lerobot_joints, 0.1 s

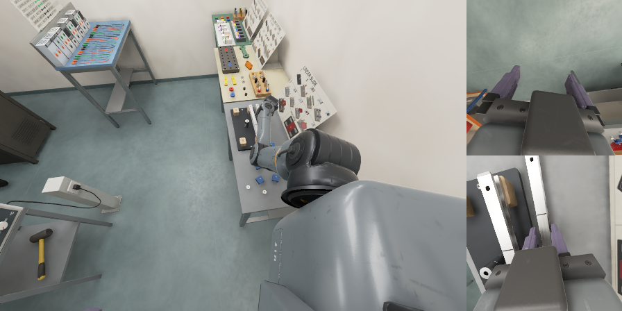R joints 16 22 87 68 21 -69 -41, 149 -834 887, 13 -35 -93, -94 -34 -1, 29. L joints 29 -2 14 75 -32 -106 20, 579 275 968, 0 0 -100, 0 -100 0, 94. Torso joints 557. Base. Head -77 60. Camera 175 -65 1673, 11 -49 -87, -98 -22 0
{"right_j1.pos": 16.1, "right_j2.pos": 22.4, "right_j3.pos": 87.1, "right_j4.pos": 68.1, "right_j5.pos": 20.8, "right_j6.pos": -68.9, "right_j7.pos": -40.5, "right_grip.pos": 31, "left_j1.pos": 29.3, "left_j2.pos": -2.0, "left_j3.pos": 13.5, "left_j4.pos": 75.5, "left_j5.pos": -31.6, "left_j6.pos": -106.0, "left_j7.pos": 19.7, "left_grip.pos": 100, "t1.pos": 557.0, "forward.pos": 0.0, "left.pos": 0.0, "turn_left.pos": 0.0, "pan.pos": -77.4, "tilt.pos": 60.2}

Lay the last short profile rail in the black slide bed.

{"right_j1.pos": 16.2, "right_j2.pos": 22.5, "right_j3.pos": 87.6, "right_j4.pos": 66.5, "right_j5.pos": 20.1, "right_j6.pos": -67.4, "right_j7.pos": -40.5, "right_grip.pos": 31, "left_j1.pos": 29.3, "left_j2.pos": -2.0, "left_j3.pos": 13.5, "left_j4.pos": 75.5, "left_j5.pos": -31.6, "left_j6.pos": -106.0, "left_j7.pos": 19.7, "left_grip.pos": 100, "t1.pos": 557.0, "forward.pos": 0.0, "left.pos": 0.1, "turn_left.pos": 0.0, "pan.pos": -77.3, "tilt.pos": 60.2}
